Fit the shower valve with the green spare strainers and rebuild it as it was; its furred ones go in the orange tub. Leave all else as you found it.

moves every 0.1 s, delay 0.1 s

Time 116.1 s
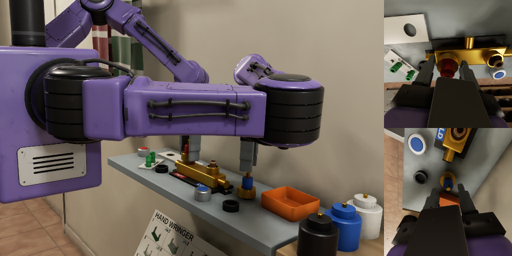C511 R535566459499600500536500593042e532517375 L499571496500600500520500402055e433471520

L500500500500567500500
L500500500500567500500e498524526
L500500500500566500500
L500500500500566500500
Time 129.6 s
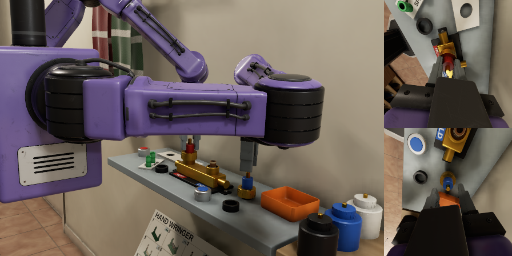C511 R535566459499600500536500593042e532517375 L500565496500600500598500522025e432460497

L499494500
L500492500
hold
hold
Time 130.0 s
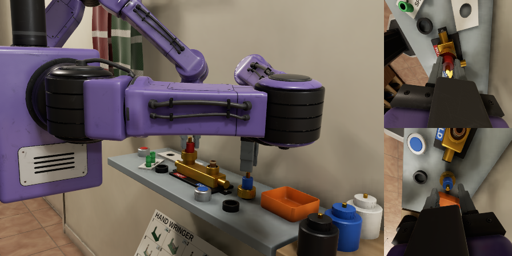C511 R535566459499600500536500593042e532517375 L500563496499600500598501522025e431459497

hold
hold
hold
L499496500
L499491500
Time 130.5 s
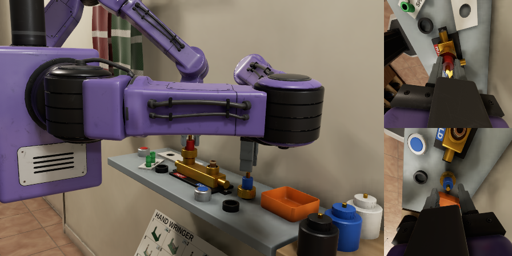C511 R535566459499600500536500593042e532517375 L500562496500600500598500522025e431459497

L499482500
R498499501500501500486 L499474500500501500500
R492499509500505499500e501501509 L493470505500506500500
R484499518500509499500e502500519 L485471511500512500500
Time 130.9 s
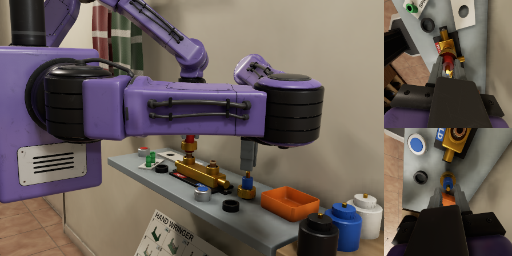C511 R534566460500600500537500593028e532517376 L499554496500600500598500520025e427456497

R474499530500513500500 L472482523500516500500
R467499538500514500500 L461495532500518500500e464491528
R461499544500515500500 L454507537500518500500e462496531
R459498546500514500500 L452512537500518501500e462499532
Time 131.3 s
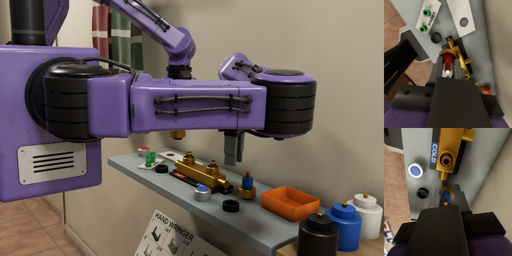C511 R523566471500600500552500585028e532516388 L487551506501600500600499499025e414453505

R458498547500514500500 L453516537500518501500
R459498547500514500500 L453519536500518501500
R461499543501514500500e487489546 L455523536500518501500
R466498538501515500500e486494541 L456525534500517500500
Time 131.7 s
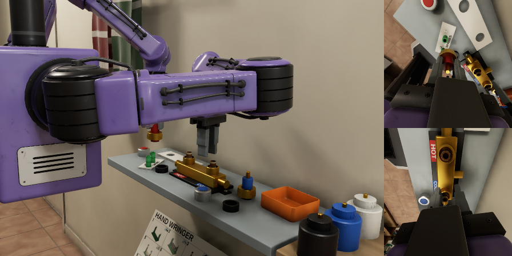C511 R508565488500600499567500575028e528511406 L469558518500600500597500477025e401454516

R474499529501515500500 L460529531501517500500
R482499521500514500500 L466531526501517500500
R490500511 L476532518501518501500e494514522
R496500504501504500500 L486530510500517501500
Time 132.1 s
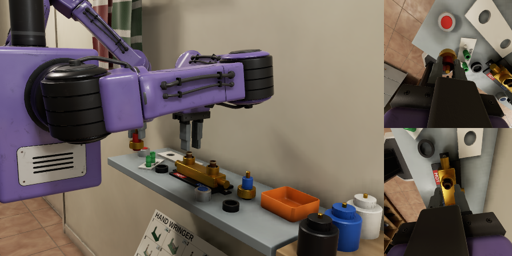C511 R499565496500600499578500563028e523509416 L456568527500600500590499456025e394458524

L495524504500512501500
L499516502
L500508500
hold
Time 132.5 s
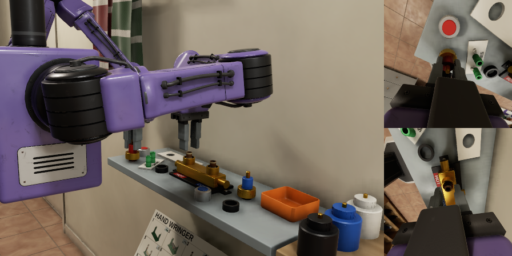C511 R499565496500600500579500562028e523509416 L455575529499600500585500447025e396461528

hold
hold
L500500500500500500500
hold
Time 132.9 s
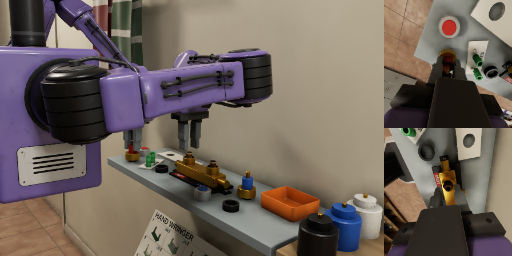C511 R499565496500600500579500562028e523509415 L455575529500600500585500447025e396461528

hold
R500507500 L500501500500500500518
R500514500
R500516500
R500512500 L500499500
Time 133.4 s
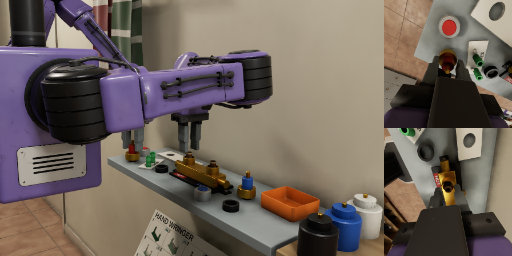C511 R499568496500600500579500562028e524511416 L455576529500600500585500447043e396461528

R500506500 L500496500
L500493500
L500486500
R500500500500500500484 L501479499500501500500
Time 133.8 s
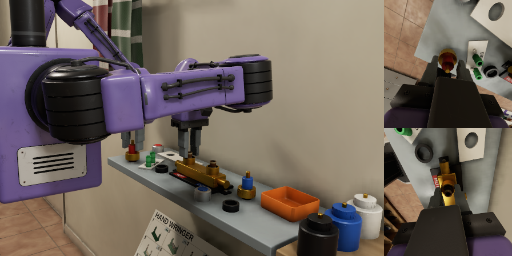C511 R499570496500600500579500562028e524511416 L455574529500600500585500447043e395460527

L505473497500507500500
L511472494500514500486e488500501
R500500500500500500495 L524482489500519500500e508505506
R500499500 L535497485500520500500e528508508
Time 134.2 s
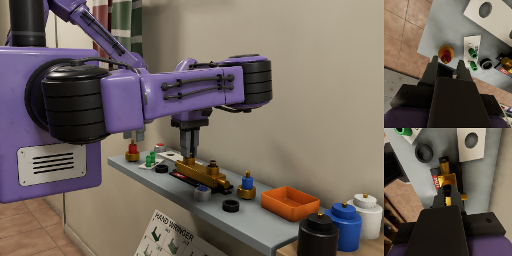C511 R499570496500600500579500562015e524511416 L457565527500600500579500438029e391460527

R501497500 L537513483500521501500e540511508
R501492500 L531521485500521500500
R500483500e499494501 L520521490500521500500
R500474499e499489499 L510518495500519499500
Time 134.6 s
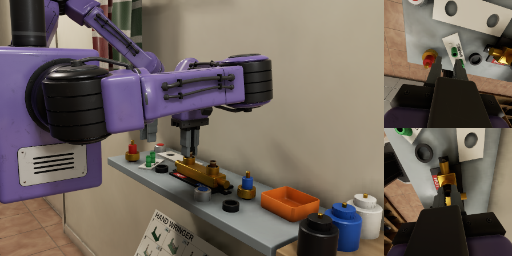C511 R499569496500600500579500562015e523510416 L470569522499600500560501420029e404464530

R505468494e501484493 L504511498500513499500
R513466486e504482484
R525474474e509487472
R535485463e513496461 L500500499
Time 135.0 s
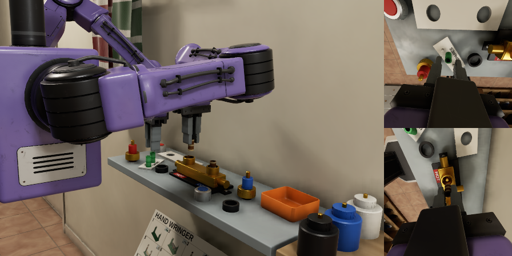C511 R502558494500600501578499562015e525505411 L471573522500600500548500412029e406466532

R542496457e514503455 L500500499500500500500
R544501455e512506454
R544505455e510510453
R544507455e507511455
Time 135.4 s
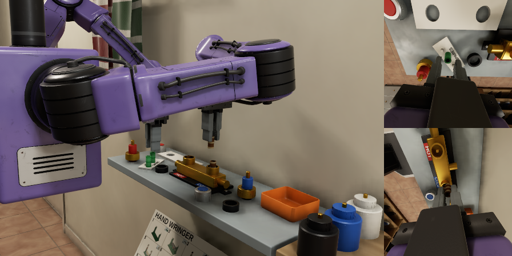C511 R517556479500600501579499562015e530507394 L471573522500600500548500412029e406466532

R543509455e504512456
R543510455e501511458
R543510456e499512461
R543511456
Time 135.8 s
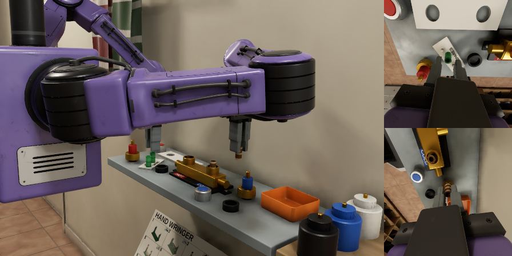C511 R534559464500600501579500562015e532511378 L471573522500600500548500412029e406466532

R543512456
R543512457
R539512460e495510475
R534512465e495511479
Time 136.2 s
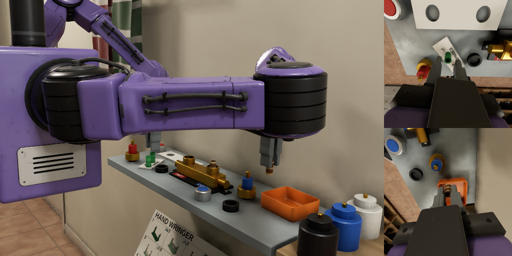C511 R550563449500600501579500562015e531514366 L471573522500600500548500412029e406466532

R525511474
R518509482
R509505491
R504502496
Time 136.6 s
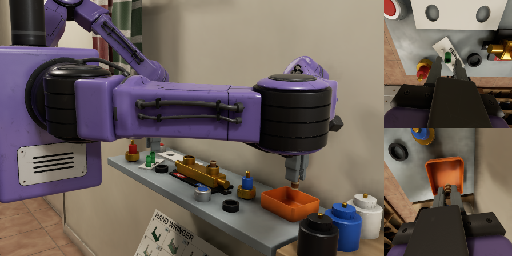C511 R559567440500600500579500562015e530517361 L471573522500600500548500412029e406466532

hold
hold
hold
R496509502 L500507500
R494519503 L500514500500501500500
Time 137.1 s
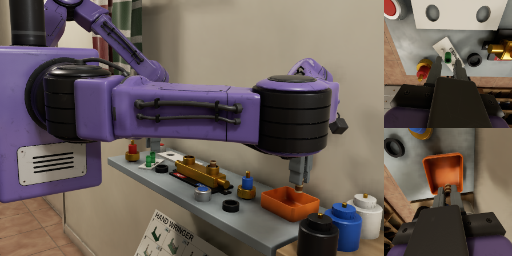C511 R560567440500600500579500562015e529517361 L471573522500600500548500412029e407466532

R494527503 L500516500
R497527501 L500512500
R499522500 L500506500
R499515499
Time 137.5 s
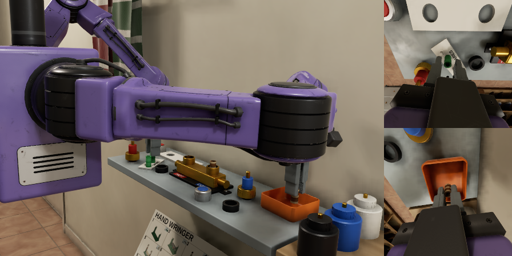C511 R558576440500600500579500562015e529520361 L472578522500600500547500412029e410467532

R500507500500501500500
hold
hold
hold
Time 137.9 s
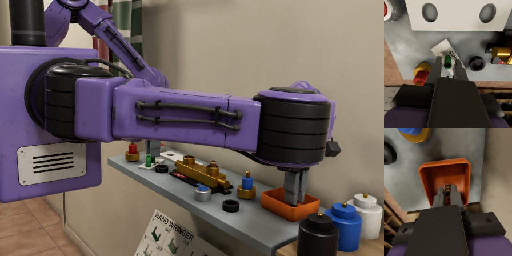C511 R558579440500600500579500561015e530521361 L471578522500600500547500412029e410467532

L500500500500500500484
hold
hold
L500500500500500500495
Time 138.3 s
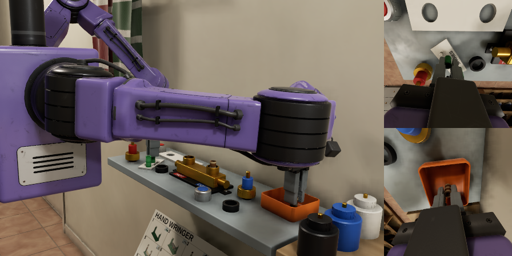C511 R558579440500600500579500561015e530521361 L471578522500600500547500412015e410467532

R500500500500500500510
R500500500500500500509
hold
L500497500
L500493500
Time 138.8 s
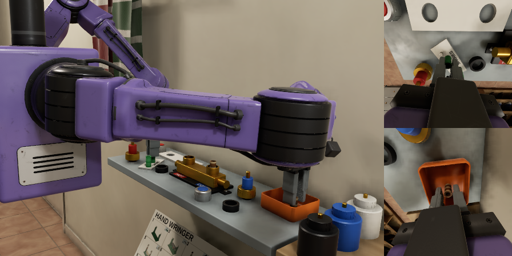C511 R558579440500600500579500561024e530521361 L471578522500600500547500412015e410467532

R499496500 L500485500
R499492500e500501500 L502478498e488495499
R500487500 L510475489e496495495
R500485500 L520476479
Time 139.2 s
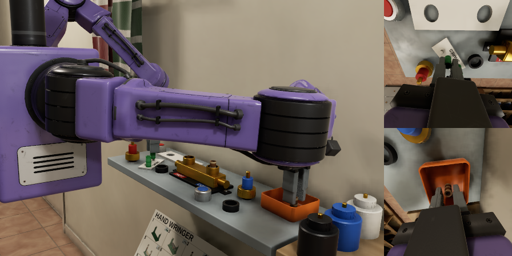C511 R558577440500600500579500561024e529521361 L472572521500600500547500412015e407465531

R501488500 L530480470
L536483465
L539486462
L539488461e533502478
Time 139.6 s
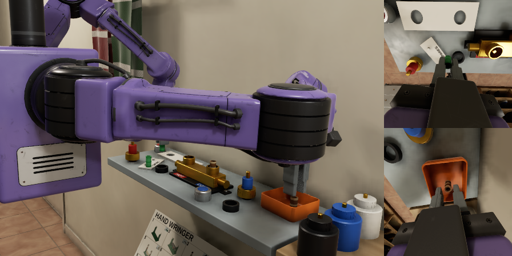C511 R558573440500600500579500561024e530519361 L483565511499600501547501412015e417463524

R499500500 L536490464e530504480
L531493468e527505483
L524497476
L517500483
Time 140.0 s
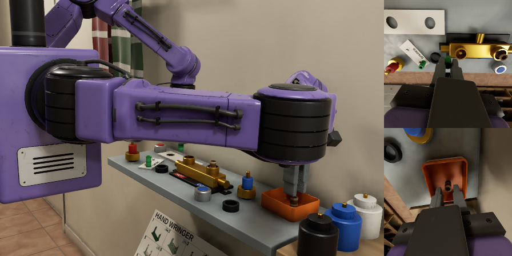C511 R558573440500600500579500561024e530519361 L496562499499600500547501412015e427465518

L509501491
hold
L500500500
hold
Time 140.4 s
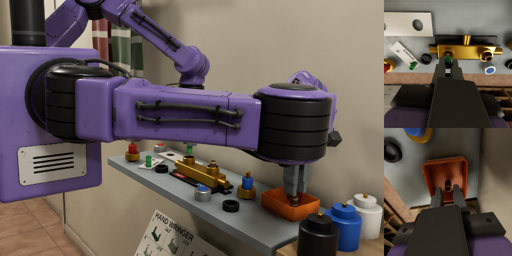C511 R558573440500600500579500561024e530519361 L499562496500600500547500412015e429465516

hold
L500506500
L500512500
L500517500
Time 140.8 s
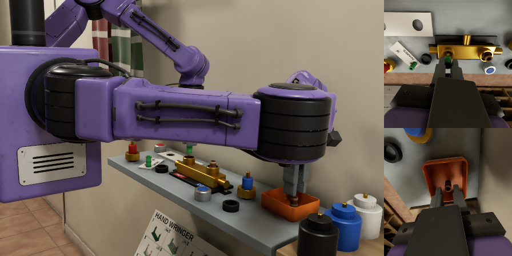C511 R558573440500600500579500561024e530519361 L499563496500600500547500412015e430466516

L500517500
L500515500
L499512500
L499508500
